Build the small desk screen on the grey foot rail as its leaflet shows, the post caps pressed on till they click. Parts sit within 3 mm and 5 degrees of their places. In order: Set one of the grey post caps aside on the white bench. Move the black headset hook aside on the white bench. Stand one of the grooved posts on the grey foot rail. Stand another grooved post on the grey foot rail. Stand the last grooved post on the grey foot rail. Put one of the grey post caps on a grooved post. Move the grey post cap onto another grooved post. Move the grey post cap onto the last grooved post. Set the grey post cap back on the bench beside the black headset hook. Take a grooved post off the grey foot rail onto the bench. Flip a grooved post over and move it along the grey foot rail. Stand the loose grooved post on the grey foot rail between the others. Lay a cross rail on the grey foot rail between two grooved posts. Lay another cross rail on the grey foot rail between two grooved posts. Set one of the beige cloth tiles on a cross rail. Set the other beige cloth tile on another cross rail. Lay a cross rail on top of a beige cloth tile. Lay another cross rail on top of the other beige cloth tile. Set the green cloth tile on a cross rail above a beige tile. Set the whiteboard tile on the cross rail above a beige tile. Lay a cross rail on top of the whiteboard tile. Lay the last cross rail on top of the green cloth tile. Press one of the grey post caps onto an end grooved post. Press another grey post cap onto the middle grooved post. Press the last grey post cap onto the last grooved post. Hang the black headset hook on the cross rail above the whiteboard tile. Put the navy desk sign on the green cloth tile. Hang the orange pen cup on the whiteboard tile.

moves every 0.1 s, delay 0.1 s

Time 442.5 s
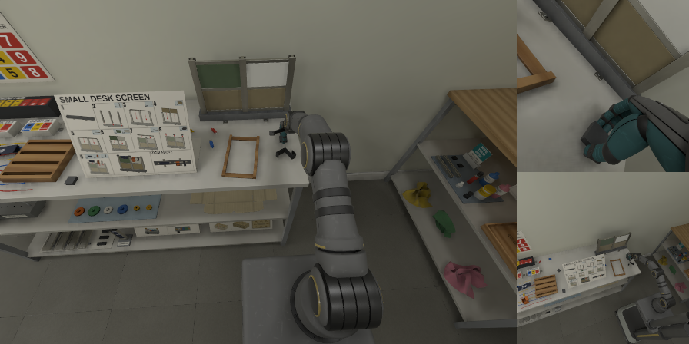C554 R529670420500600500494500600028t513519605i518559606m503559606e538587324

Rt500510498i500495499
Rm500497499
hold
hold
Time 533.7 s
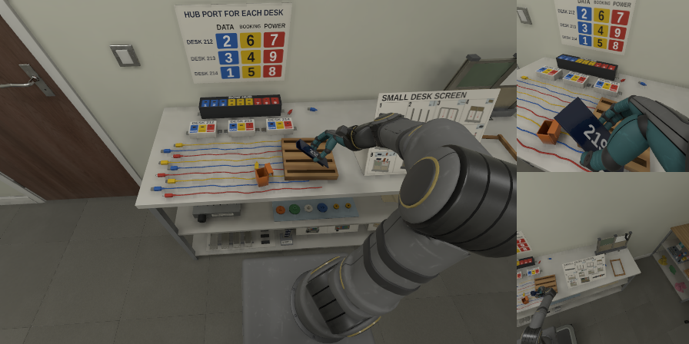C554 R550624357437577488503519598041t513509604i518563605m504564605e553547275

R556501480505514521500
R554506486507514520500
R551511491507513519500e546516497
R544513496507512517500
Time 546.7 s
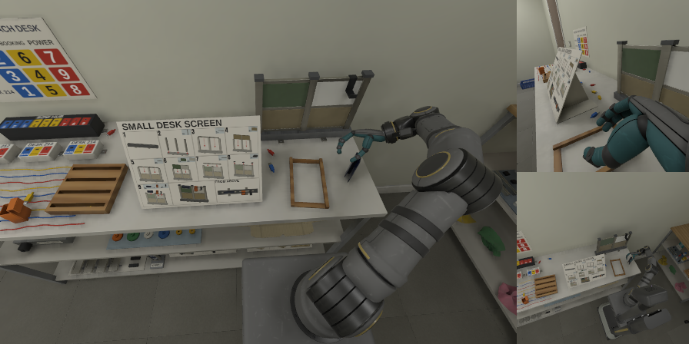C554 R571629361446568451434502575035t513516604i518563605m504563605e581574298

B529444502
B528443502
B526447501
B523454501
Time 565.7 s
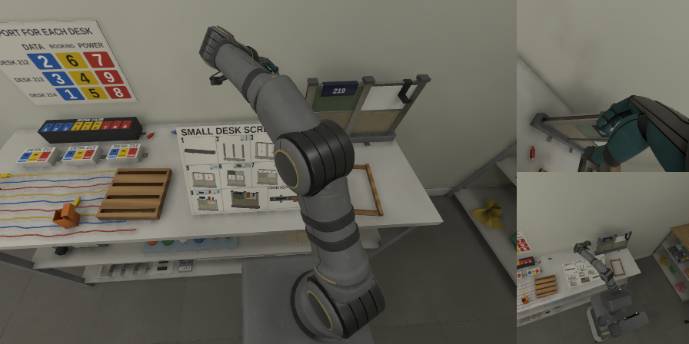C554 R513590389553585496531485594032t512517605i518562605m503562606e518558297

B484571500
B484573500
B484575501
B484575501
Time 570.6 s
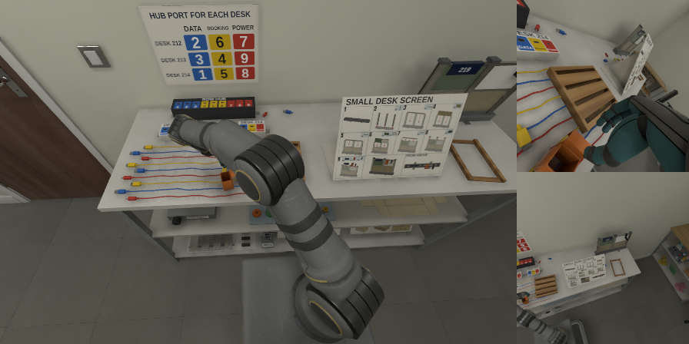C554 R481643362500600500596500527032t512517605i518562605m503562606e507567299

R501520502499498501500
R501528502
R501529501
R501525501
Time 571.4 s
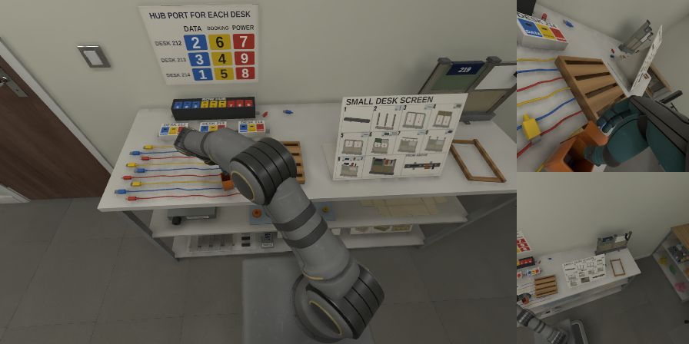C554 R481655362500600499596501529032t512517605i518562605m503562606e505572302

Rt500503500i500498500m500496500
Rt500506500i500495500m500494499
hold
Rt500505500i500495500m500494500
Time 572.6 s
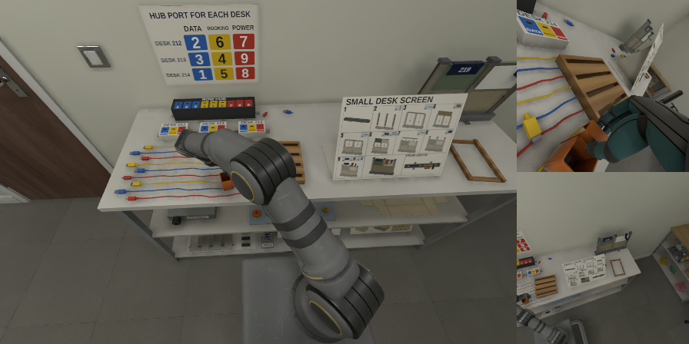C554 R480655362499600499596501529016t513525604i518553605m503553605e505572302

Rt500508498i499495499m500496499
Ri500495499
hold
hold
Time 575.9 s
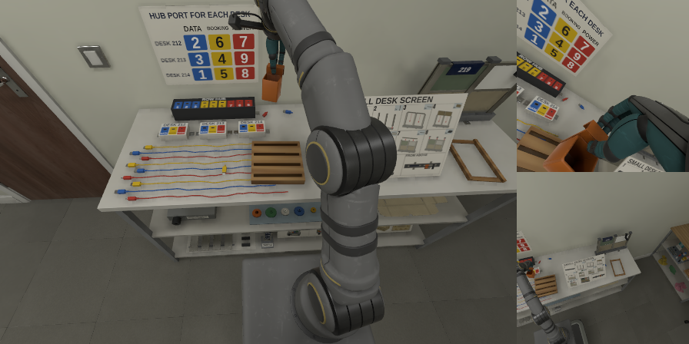C554 R513575389501600496529504596015t512525605i518553605m504552605e532554295

B502487500
B504481500
B505476500
B505470499
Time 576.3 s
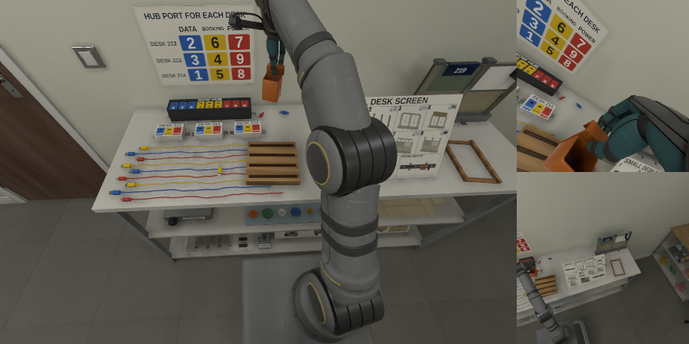C554 R514575389501600496529504596015t512525605i518553605m504552605e532554295

B506465499
B507460499
B508456500
B508451499
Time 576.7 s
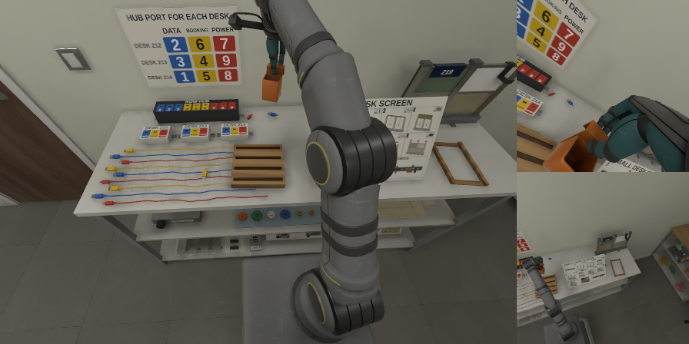C554 R514575389501600496529504596015t512525605i518553605m504552605e532554295

Rt501508498 B509447499
B510443499
B511440499
B511436499
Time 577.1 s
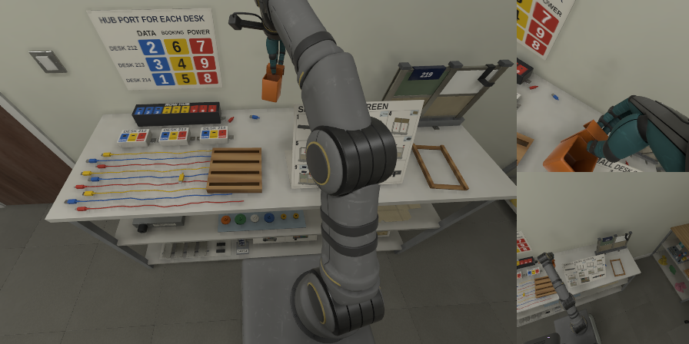C554 R514575389501600496529504596015t513525605i518553605m504552605e532554295

B512433499
B512430499
B513428499
B513426499
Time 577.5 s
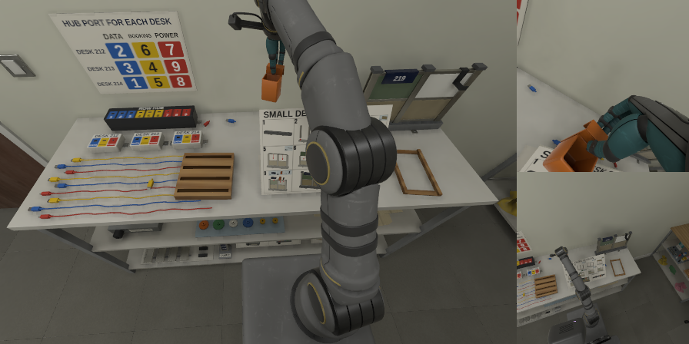C554 R513575389501600496529504596015t513525605i518553605m504552605e532554295

B514425499
B513424499
B514423499
B514422499
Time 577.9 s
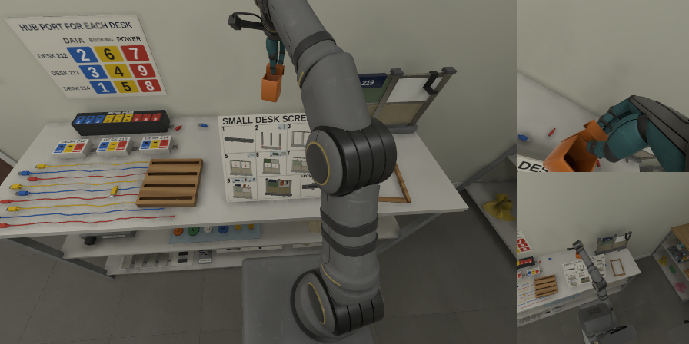C554 R513575389501600496529504596015t513525605i518553605m504552605e532554295

B514422499
B513423499
B513425499
B513426499
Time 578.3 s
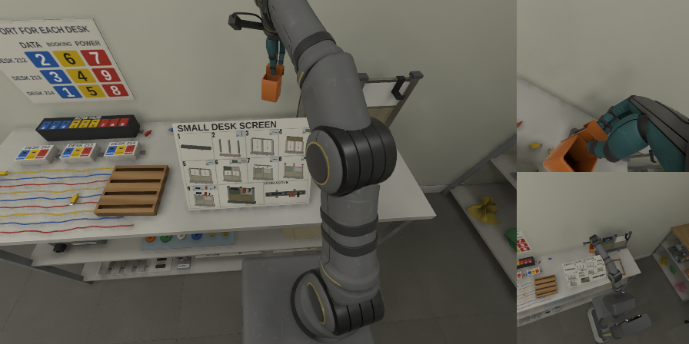C554 R513575389501600496529504596015t513525605i518553605m504552605e532554295

B513428499
B512430499
B512432499
B511435499
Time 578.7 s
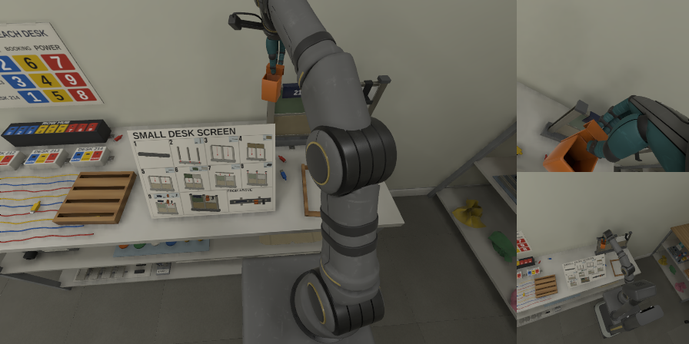C554 R513575389501600496529504596015t513525605i518553605m504552605e532554295

B511438499
B510442499
R500500500 B510446499
B509450499
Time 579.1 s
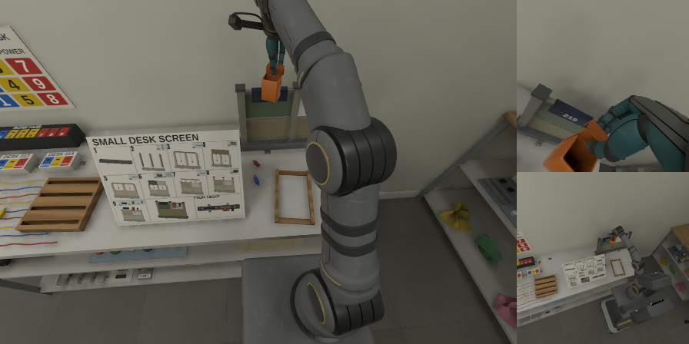C554 R513575389501600496529504596015t513525605i518553605m504552605e531554295

B508455499
B507459500
B506464500
B505469500
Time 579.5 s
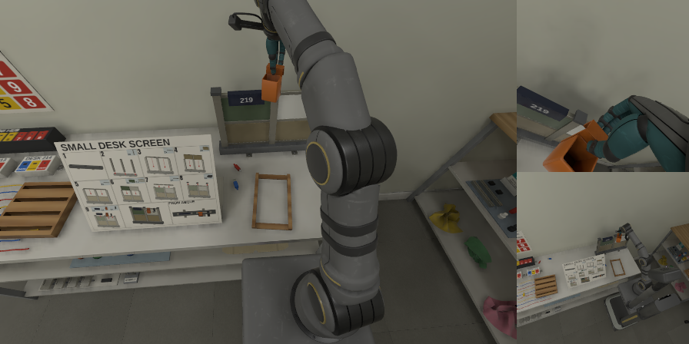C554 R513575389501600496529504596015t513525605i518553605m504552605e531554295

B504475499
B504480499
B503486500
B502491500
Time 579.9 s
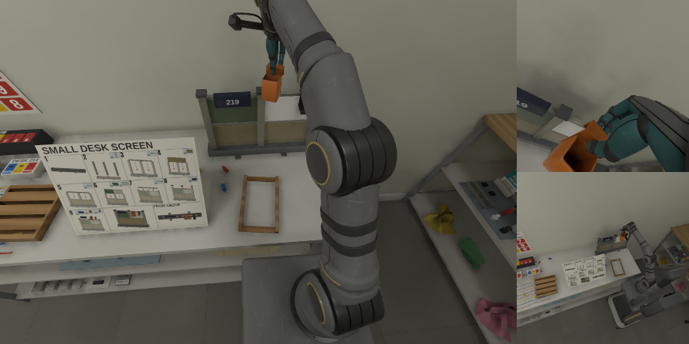C554 R513575389501600496529504596015t513525605i518553605m504552605e531554295

hold
hold
hold
R497500507500495500500
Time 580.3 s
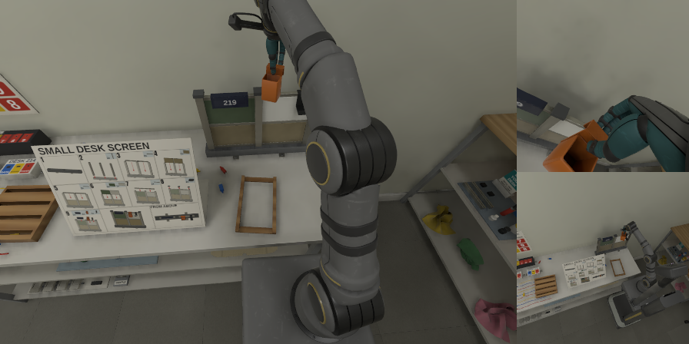C554 R513575389501600496529504596015t513525605i518553605m504552605e532554295

R497502514500490501500
R502510523499484501500
R509521529499479501500
R513535532499477501500
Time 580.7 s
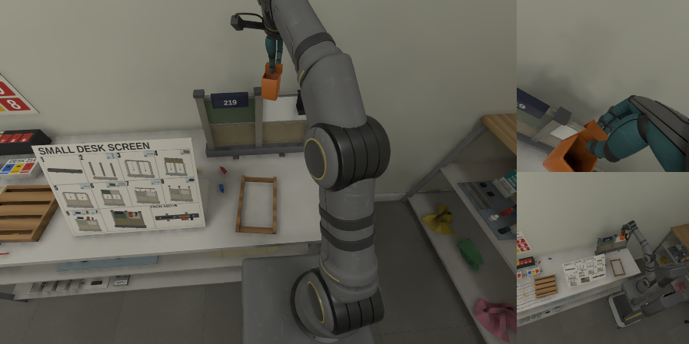C554 R513577394501600495516505599015t513525605i518553605m504552605e533556300

R514545532499477501500
R510547528499479501500
R507543522500483501500
R505530514
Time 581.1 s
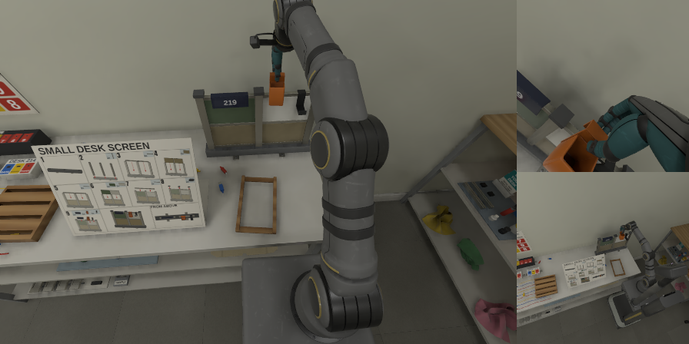C554 R517591403502600494493506600015t513525605i518553605m504552605e536560305

hold
R502506503500498500500
hold
R500500500
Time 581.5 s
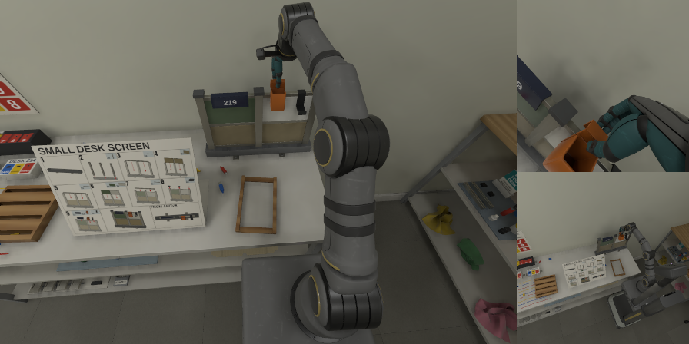C554 R517595405502600494488506599015t513525605i518553605m504552605e537561306

hold
R500500500
R501505500501500499500
R502510500502500499500
R502511502
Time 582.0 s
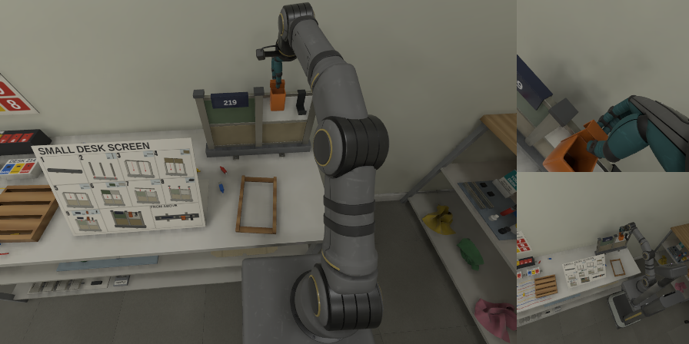C554 R517596405502600494488506599015t513525605i518553605m504552605e537561306

R501509505
R501508506502500499500
R500509504
R501508499504500500500
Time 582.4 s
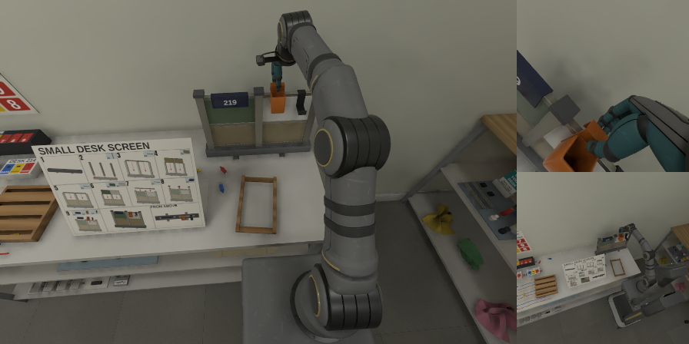C554 R517599406503600496488504599015t513525605i518553605m504552605e537561306

R501507496505500501500
R501505495
hold
R501501499501500500500
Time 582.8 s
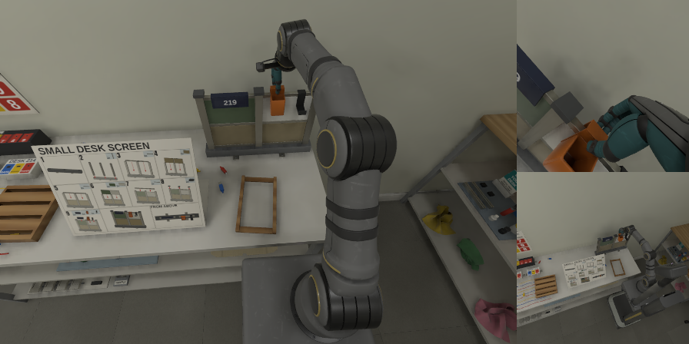C554 R517602406502600501488500599015t513525605i518553605m504552605e538558303

R501500500
hold
hold
R500504500
R500509501
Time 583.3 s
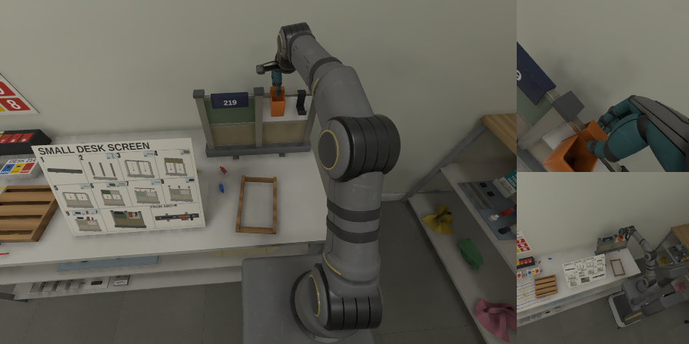C554 R517602405503600501488499599015t513525605i518553605m504552605e538558302

R501512501
R501511501
R501507501
R501504500
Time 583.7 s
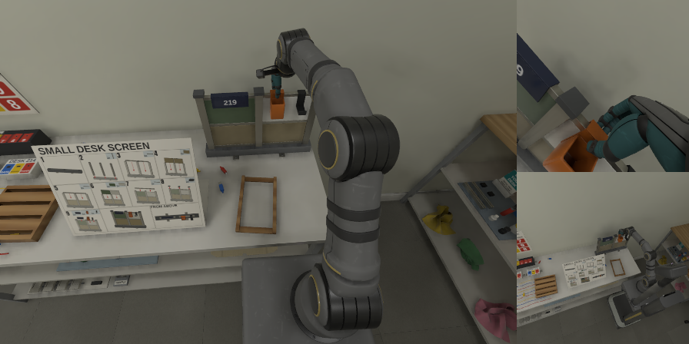C554 R517605406503600501488499599015t513525605i518553605m504552605e538558303

hold
hold
hold
Rt500506498i500497499m500497498
Rt500502500i500499500m500499500
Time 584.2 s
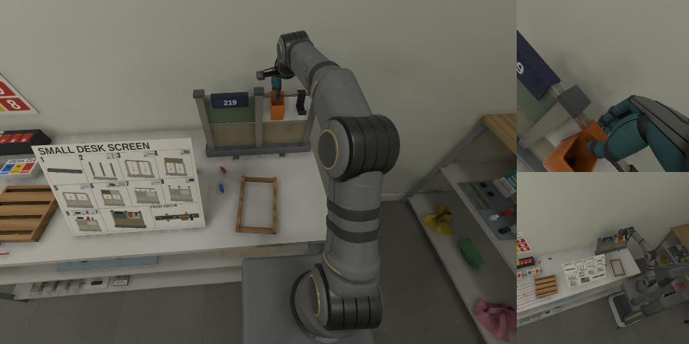C554 R517606406503600501488499599015t513525605i518553605m504552605e538558303

Rt500499500i500501500m500501500
Rt500499500i500502500m500501500
Rt500498500i500502500m500502500
Rt500498500i500503500m500503500
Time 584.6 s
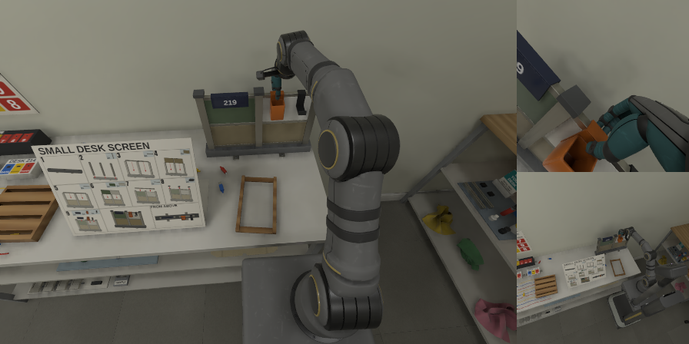C554 R517606406503600501488499599019t513523605i518555605m504554605e538558303

Rt500495500i500506500m500507500
Rt500495500
Ri500504500m500505500
hold
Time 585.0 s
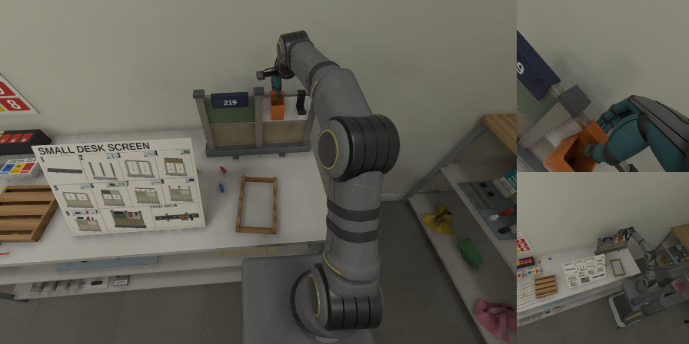C554 R517606406503600501488499599029t513518605i518560605m504560605e538558303

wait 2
R500498500
R500489500
R500478499
R500469497
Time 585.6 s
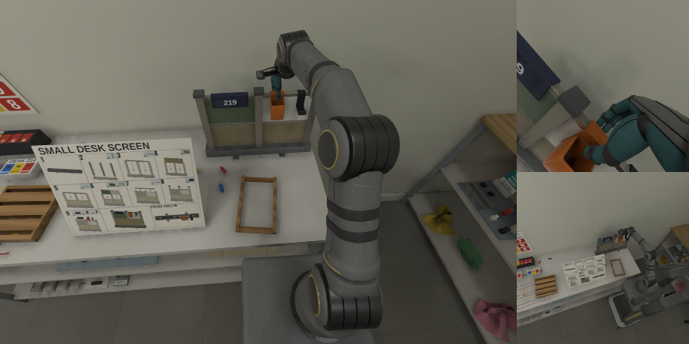C554 R517604406503600501488499599031t513517605i518561605m504561605e538558303

R500465493
R501467482
R503471469t500499500i500502500m500501500
R504475458t500493500i500508500m500507500
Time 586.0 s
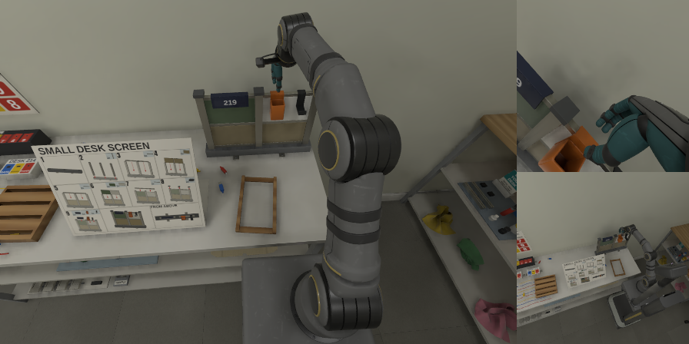C554 R517594403502600501488499599031t513517605i518561605m504561605e538555299

R505477452t500487500i500513500m500513500
R504478450t500483500i500516500m500517500
R504478449t500481500i500518500m500518500
R504480453t500483498i500516499m500517500
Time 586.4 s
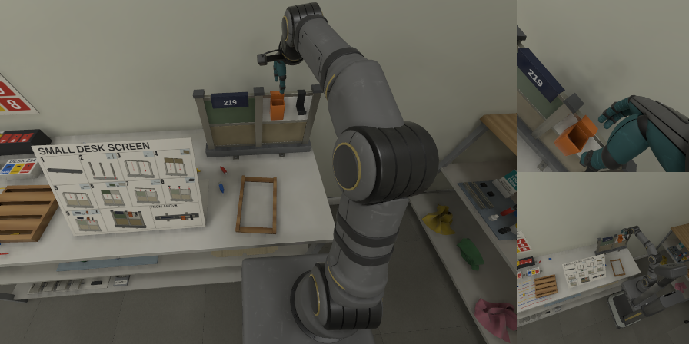C554 R518588391502600502488498599053t513507605i518573606m504573606e539549288

R504483459
R503489473i500504499
R502494485
Ri500501500
